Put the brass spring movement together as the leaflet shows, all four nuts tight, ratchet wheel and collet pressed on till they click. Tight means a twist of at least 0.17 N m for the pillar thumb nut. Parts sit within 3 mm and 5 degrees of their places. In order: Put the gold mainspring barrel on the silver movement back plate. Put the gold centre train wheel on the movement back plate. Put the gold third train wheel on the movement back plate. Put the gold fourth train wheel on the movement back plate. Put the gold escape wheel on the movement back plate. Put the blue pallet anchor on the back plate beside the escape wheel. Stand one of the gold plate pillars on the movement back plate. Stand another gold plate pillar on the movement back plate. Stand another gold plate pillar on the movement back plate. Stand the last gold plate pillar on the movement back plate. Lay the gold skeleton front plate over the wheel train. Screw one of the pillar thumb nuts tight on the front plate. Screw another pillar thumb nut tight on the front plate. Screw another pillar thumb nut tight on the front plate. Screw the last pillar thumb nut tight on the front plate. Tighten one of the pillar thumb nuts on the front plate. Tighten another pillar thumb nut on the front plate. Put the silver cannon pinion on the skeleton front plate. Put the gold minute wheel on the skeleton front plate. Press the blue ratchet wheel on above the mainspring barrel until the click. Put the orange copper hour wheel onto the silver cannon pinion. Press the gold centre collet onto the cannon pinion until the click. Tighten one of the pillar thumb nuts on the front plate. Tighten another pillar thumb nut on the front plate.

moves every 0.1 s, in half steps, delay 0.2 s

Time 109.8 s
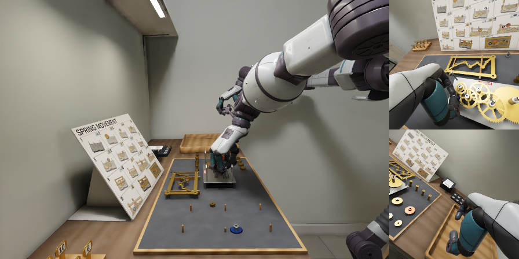C509 R545534577500600500400500494019t524531633i525586635m509554593e675488628 L522570453507597521577481560000t523458632i528432635m509445582e571470355

hold
L502512500500494498500
L502510500500488498500
L502512502500484500500
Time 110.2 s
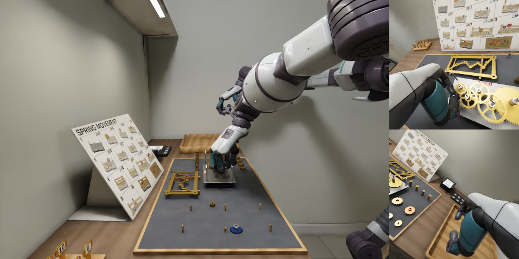C509 R545534577500600500400500494019t524531633i525586635m509554593e675488628 L522570453507597522577481561000t524458632i528432635m509445582e571470355

L502512502498484500500
L502514500498496500500e495502511
L500514500500512500500e500500502
L500514500500522498500
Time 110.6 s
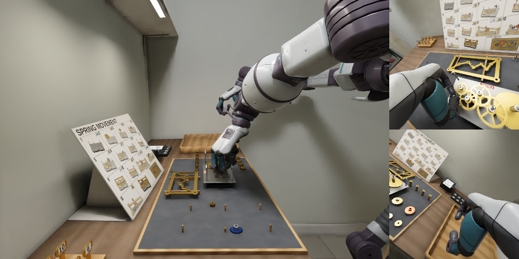C509 R545534577500600500400500494019t524531633i525586635m509554593e675488628 L522570453505597522570481568000t523458632i528432635m509445582e571470357

L500516500500526498500
L500516500500524500500
L502514500500518500500
L502514500500502500500
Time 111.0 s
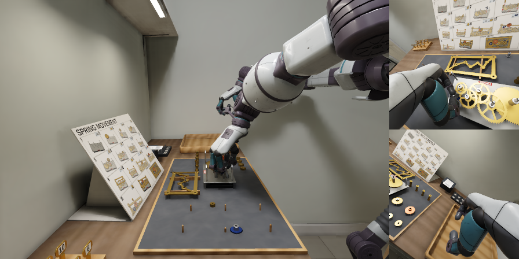C509 R545534577500600500400500494019t524531633i525586635m509554593e675488628 L522570453509597521579480558000t524458632i528432635m509445582e572470355

L502514500500486500500
L502514500500484500500e494502513
L502514500498488498500
hold
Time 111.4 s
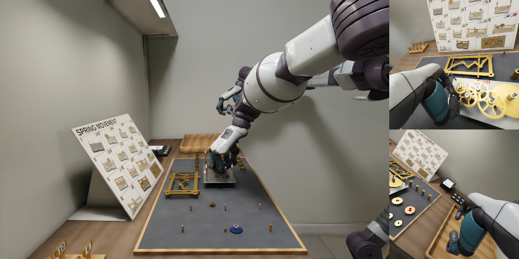C509 R545534577500600500400500494019t524531633i525586635m509554593e675488628 L522570453509597522580480556000t523458632i528432635m509445582e572470354

hold
L502514500500500500500
hold
hold
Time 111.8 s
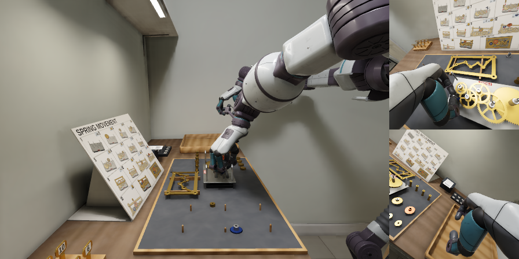C509 R545534577500600500400500494019t524531633i525586635m509554593e675488628 L522570453508597521577480561000t523458632i528432635m509445582e571470355

L502512500
L502508500
L502504500
L500502500
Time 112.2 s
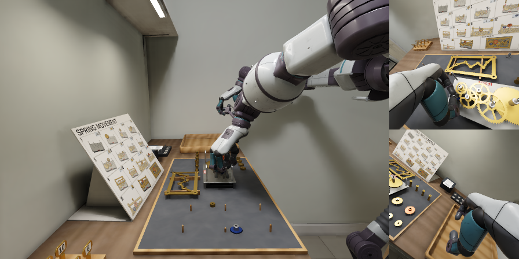C509 R545534577500600500400500494019t524531633i525586635m509554593e675488628 L522570453508597522577480560000t523458632i528432635m509445582e572470355

L500502500t502495500m500500499
hold
hold
hold
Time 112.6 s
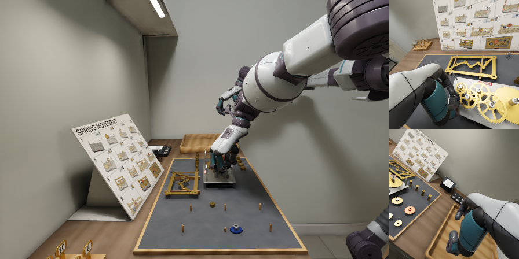C509 R545534577500600500400500494019t524531633i525586635m509554593e675488628 L523569453508597522577480560000t523458633i528432636m509445581e572470355

hold
hold
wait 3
L500498500
L500492500
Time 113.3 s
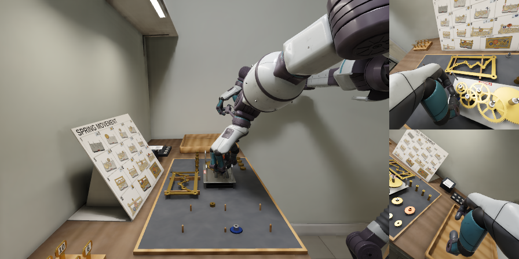C509 R545534577500600500400500494019t524531633i525586635m509554593e675488628 L523569453508597522577480560000t523458633i528432636m509445581e572470355

L500488500
L502486498
hold
hold
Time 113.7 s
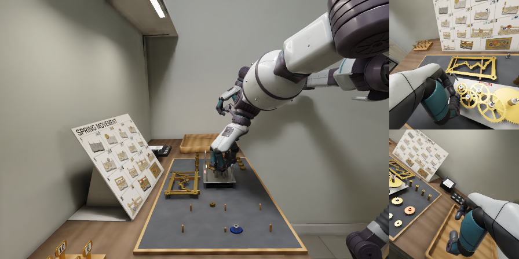C509 R544534577500600500400500494019t524531633i525586635m509554593e675488628 L523567453508597522577480560000t524457634i528432636m509445581e572469355

hold
hold
hold
hold
hold
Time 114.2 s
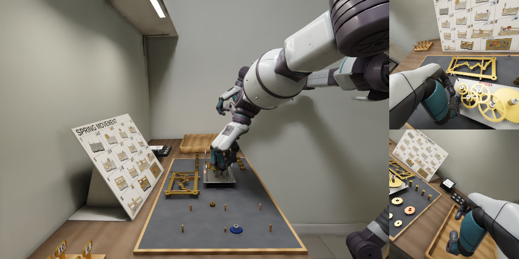C509 R544534577500600500400500494019t524531633i525586635m509554593e675488628 L523567453508597521577480561000t524457634i528432636m509445581e572468354

hold
hold
L500490500t500496498
L500480500
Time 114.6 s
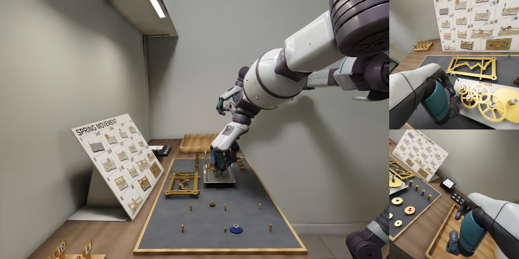C509 R544534577500600500400500494019t524531633i525586635m509554593e675488628 L523567453508597521577480561000t524457634i528432636m509445581e572468354

L502472500
L502472500498500500500e502478502
L502476500494498503500e499478510
L500478502493498505500e497480519
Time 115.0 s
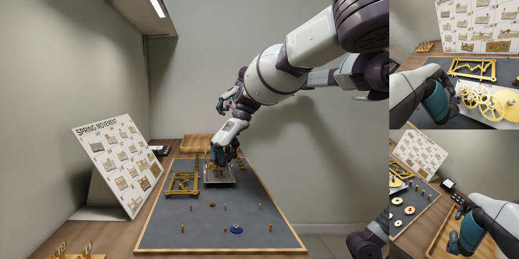C509 R544534577500600500400500494019t524531633i525586635m509554593e675488628 L523562452508597521577481561000t524457633i527432636m509445581e573465354

L503482504491498505500e496480517
L501484504490498503500
L500488502492498503500
L498494502493498505500
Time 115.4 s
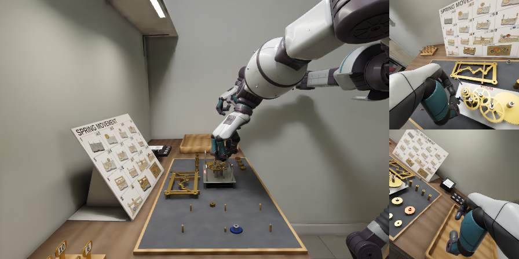C509 R544534577500600500400500494019t524531633i525586635m509554593e675488628 L523557453504599515577487563000t524457633i527432636m509445581e572461358

L498496502491498505500
L499498504491498505500
L499498504493498505500
L499500504492498503500
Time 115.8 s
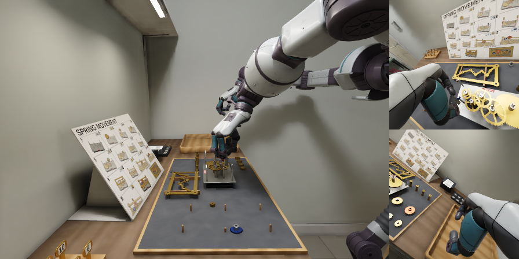C509 R544534577500600500400500494019t524531633i525586635m509554593e675488628 L523557453500600509576494565000t524457633i527432636m509445581e571460362

L497500505492498503500
L497498505493498505500
L499498504493498505500
L499498504493498505500
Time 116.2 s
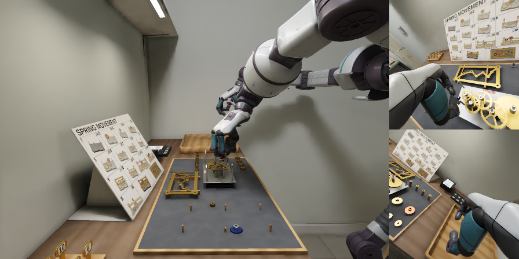C509 R544534577500600500400500494019t524531633i525586635m509554593e675488628 L522556454497600504575500566000t524457633i527432636m509445581e569459366

L498500502493498505500
L498500502493498505500
L499500504492498503500e495490525
L497502505494498503500
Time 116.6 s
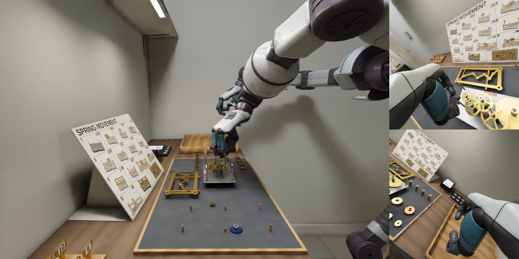C509 R544534577500600500400500494019t524531633i525586635m509554593e675488628 L522556454493600499574505567000t524457633i527432636m509445581e569458369

hold
hold
hold
hold
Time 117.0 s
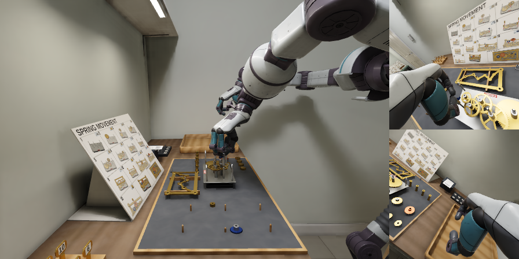C509 R544534577500600500400500494019t524531633i525586635m509554593e675488628 L521556454492600496573509567000t524457633i527432636m509445581e568457373

hold
hold
hold
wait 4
L500498500
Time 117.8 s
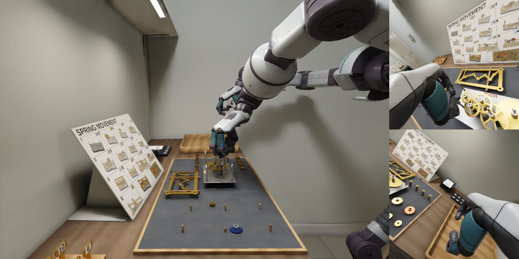C509 R544534577500600500400500494019t524531633i525586635m509554593e675488628 L521556454492600496573509567000t524457633i527432636m509445581e568457373

hold
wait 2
L500502500498498500500
L500502498496496501500
L500502500
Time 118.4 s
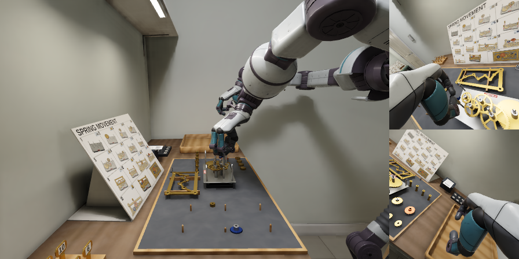C509 R544534577500600500400500494019t524531633i525586635m509554593e675488628 L521556454492600496573509568000t524457633i527432636m509445581e568457374

L500502500498498500500
L500504498
L500504498
L500506500500510498500
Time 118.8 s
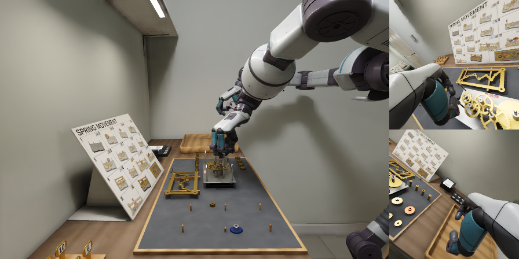C509 R544534577500600500400500494019t524531633i525586635m509554593e675488628 L521557454491599494572510569000t524457633i527432636m509445581e567458375

L500508500500520500500
L502508500500526500500
L502508500500526500500e509490475
L502504500502524500500
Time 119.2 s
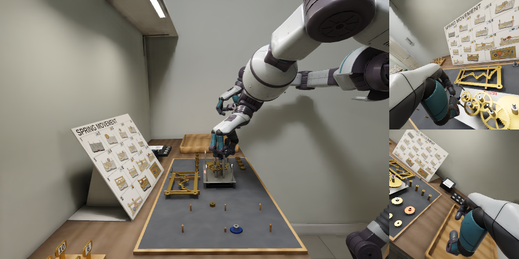C509 R544534577500600500400500494019t524531633i525586635m509554593e675488628 L521559454491599494580510560000t524457633i527432636m509445581e568458372

L500502500502518500500
L500502500500510500500
hold
hold
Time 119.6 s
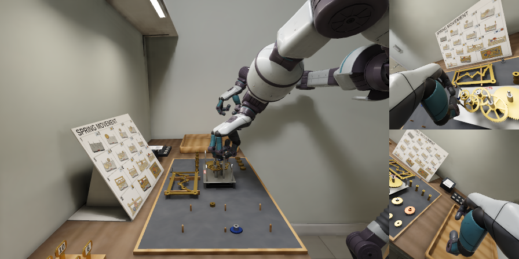C509 R544534577500600500400500494019t524531633i525586635m509554593e675488628 L521559454491599496587510548000t524457633i527432636m509445581e569457369

L500510500
L500518500
L500526500502498498500
L500528500
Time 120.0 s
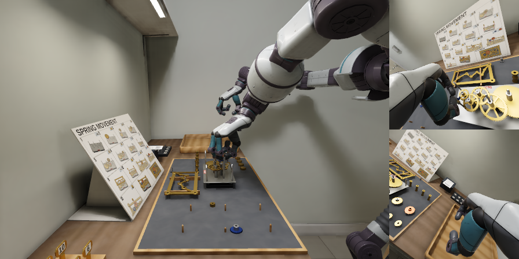C509 R545534577500600500400500494019t524531633i525586635m509554593e675488628 L521561454491599496587510548000t524457633i527432636m509445581e569458369

L500528500500500498500e495514507
L500526500500500498500e495506511
L500518500e497506506
L500512500e494508501
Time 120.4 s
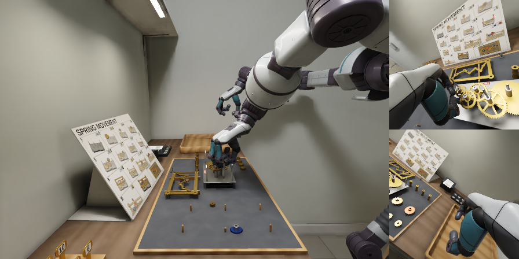C509 R544534577500600500400500494019t524531633i525586635m509554593e675488628 L521567454493600496587509549000t524457633i527432636m509445581e568461370

L500508500
Lt500496498i501504498
hold
hold
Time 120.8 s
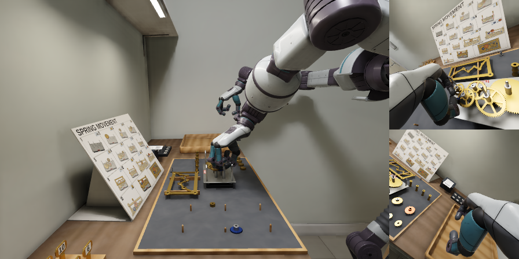C509 R544534577500600500400500494019t524531633i525586635m509554593e675488628 L521569454493600496587508549000t524457633i528432636m509445581e567462370

hold
L500500500500496498500
L500500500500494498500
L500502500500492500500
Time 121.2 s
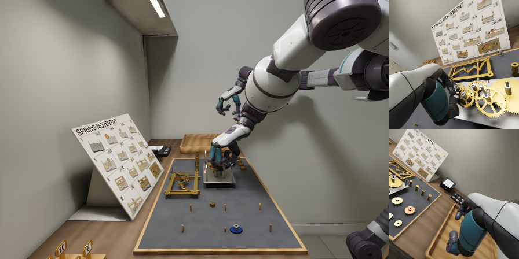C509 R544534577500600500400500494019t524531633i525586635m509554593e675488628 L521569454493600496586508550000t524457633i528432636m509445581e567463370

hold
L500500500500496500500
hold
hold
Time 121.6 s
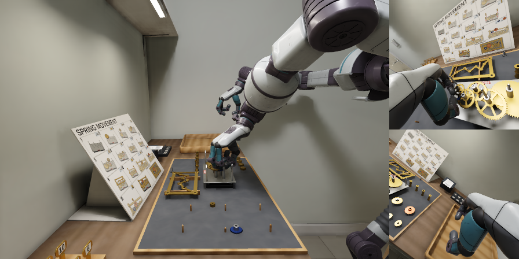C509 R544534577500600500400500494019t524531633i525586635m509554593e675488628 L521569454493600496584508553000t524457633i528432636m509445581e567463371

hold
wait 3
R500486500t500496500i500504500 L500502500498502500500t500498499i500502499
R495476495 L500502500498504500500t500500501i500501500
R475482477 Lt500501500i500499500
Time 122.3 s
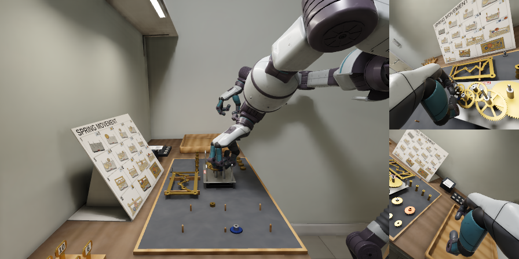C509 R544534577500600500400500494019t524531633i525586635m509554593e675488628 L521569454493600496584508554000t524457633i528432636m509445581e567463371

R454502458500502500500e434532491 L500502500t500501500
R438526446500504500500 Lt500501500i500499500
R433544441 L498500500t500502500i500498500
R435554440502504500500 L500488500t500506500i499494500m500500501
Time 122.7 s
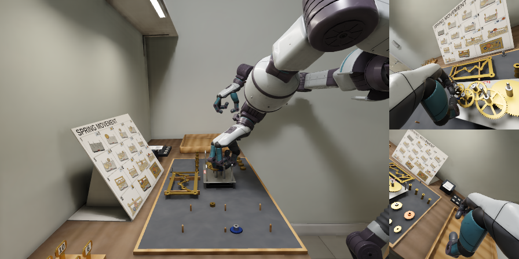C509 R538532571500600500400500495025t524527633i525590635m509554593e663494626 L521569454493600495585509552000t523458633i528431636m509445581e567463372

R435554438 L502472498t500510500i498487499m500501506
R435554438500504500500 L502448484502504500500t501512502i498487499m500500507e516466473
R437554438 L505436463502506498500t501508500i499490499m500500508e528452452
R437552438502502502500 L509444434500510498500t500503500i499495500m500500506e539458420
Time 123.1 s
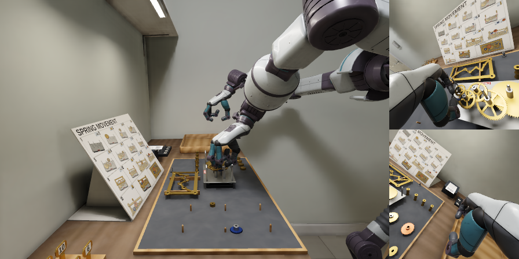C509 R523543558501600500400501498025t524527633i525590635m509554593e644505620 L521565454493600495585509552011t523465633i527422635m509446584e569459369

R435552438502504502500 L514460411500516498500t500499499m500500505e550474396
R435556438 L514472399501518496500e561478386
R435556440500504502500 L514472397501516496500e569482385
R449564453 L516472399499516496500e575490386
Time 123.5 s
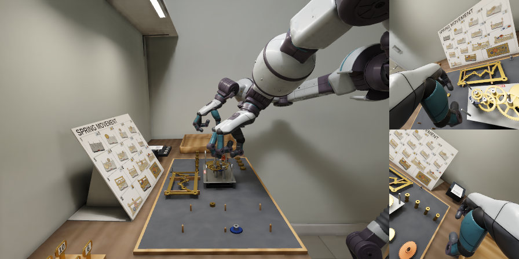C509 R509554545501600500400501500025t524527633i525590635m509554593e628515610 L523554439494600496590508544019t524470633i525415635m509446592e579452349

R463570467 L516472401500518498500e582494392
R482558484 L516472401502518498500e590498394
R495540495 L516470401502516498500e596506396
R502520502 L516472401502516498500e600532395
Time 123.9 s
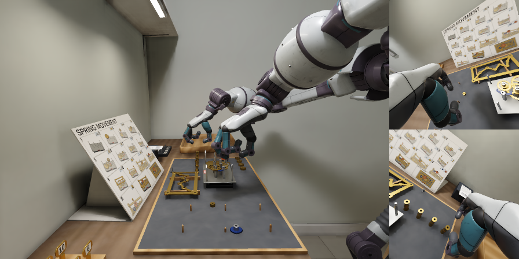C509 R499567536501600500400501502025t524527633i525590635m509554593e619522603 L526548417495600497595506531019t524469633i525415635m509445593e597450325

R502506500 L514472401501516496500e604566394
L514474397501516496500e610572404
L514474397500516498500e611568416
L514470401500518500500e608562432
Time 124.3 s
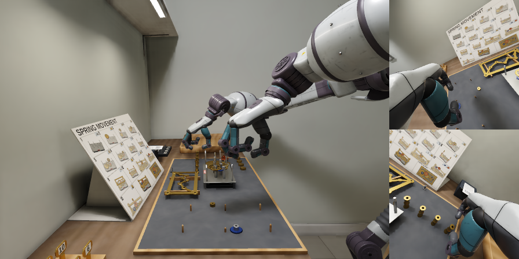C509 R499571536500600500400500502025t524527633i525590635m509554593e620524603 L530542395497600498598503520019t524469633i525415635m509445593e619461303

L514474399502518498500
L514474399502516498500
L514472399502516498500
L514472399502516498500
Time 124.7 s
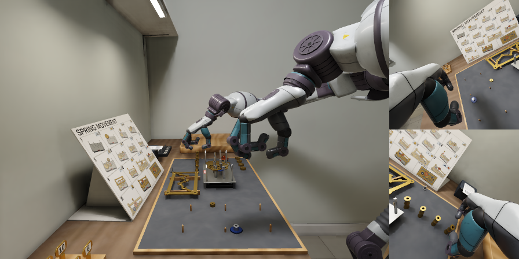C509 R499571536500600500400500502025t524527633i525590635m509554593e620523603 L533537376498600499600502508019t524469633i525415635m509445593e637471292

L512474401502516498500
L513486407500516498500
L513500417500514498500
L507516447500508498500
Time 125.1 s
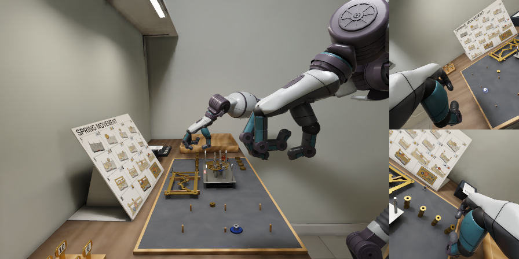C509 R499571535500600500400500502025t524527633i525590635m509554593e620523603 L536530352499600500600501494019t524469633i525415635m509445593e660481285

L503524477
L499520496
L498508502500500500500
hold
